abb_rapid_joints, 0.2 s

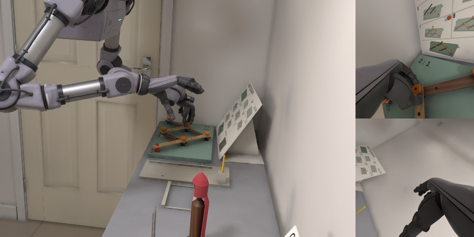R joints -35 30 140 -161 20 168, 351 -149 346, 70 8 -71, 60 48 64, 96, tips 15 -12 123, 26 105 124, 5 106 125, -16 106 122, -40 102 103. L joints -18 22 90 -17 -61 82, 318 497 64, 0 -1 -100, -40 -92 1, 28, tips 15 -25 125, 22 -68 126, 5 -68 125, -11 -40 66, -27 -38 59. Torso joints 579. Base. Camera 444 -1348 690, -9 95 -31, 99 11 6
T_ROB_R: MoveAbsJ [-35.5,29.6,140.4,-161.4,20.5,168.3], vmax, fine, tool0;
T_ROB_R: g_MoveTo 96.0;
T_ROB_R: Set_thumb [15.0,-12.1,123.1];
T_ROB_R: Set_index [25.9,105.5,124.4];
T_ROB_R: Set_middle [5.0,106.4,125.3];
T_ROB_R: Set_ring [-16.1,106.2,121.7];
T_ROB_R: Set_little [-39.7,102.0,103.2];
T_ROB_L: MoveAbsJ [-18.5,21.5,90.1,-16.9,-61.3,82.2], vmax, fine, tool0;
T_ROB_L: g_MoveTo 27.7;
T_ROB_L: Set_thumb [14.9,-25.2,124.9];
T_ROB_L: Set_index [22.4,-68.1,125.7];
T_ROB_L: Set_middle [5.0,-67.8,125.1];
T_ROB_L: Set_ring [-11.3,-40.4,65.7];
T_ROB_L: Set_little [-27.1,-37.8,58.9];
Set_torso [578.7];
Set_base [0.0,0.0,0.0];

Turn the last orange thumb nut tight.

T_ROB_R: MoveAbsJ [-35.4,29.4,140.2,-160.7,20.4,167.5], vmax, fine, tool0;
T_ROB_R: Set_index [25.9,105.4,124.4];
T_ROB_R: Set_middle [5.0,106.3,125.3];
T_ROB_R: Set_ring [-16.1,106.2,121.8];
T_ROB_L: MoveAbsJ [-10.1,17.4,84.7,-19.9,-78.9,99.9], vmax, fine, tool0;
T_ROB_L: g_MoveTo 28.1;
T_ROB_L: Set_thumb [14.9,-24.5,124.9];
T_ROB_L: Set_index [22.4,-68.0,125.7];
T_ROB_L: Set_middle [5.0,-67.9,125.2];
T_ROB_L: Set_ring [-11.5,-40.6,65.4];
T_ROB_L: Set_little [-27.1,-37.8,59.9];
Set_base [0.1,0.0,0.0];
